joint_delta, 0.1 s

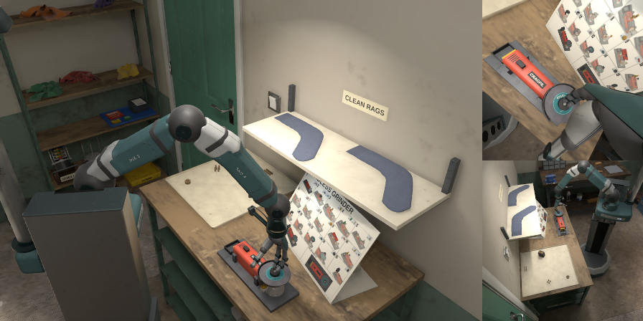R joints 99 51 93 35 -40, -23 -486 156, -31 50 -81, 41 -69 -59, 96, tips 15 -13 123, 21 105 124, 4 104 126. Torso joints 826. Base. Camera -935 -356 1139, 84 -6 -54, -8 -100 -2

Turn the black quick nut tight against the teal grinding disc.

R500501512499796500t500501500i500500500m500509499 B500500500
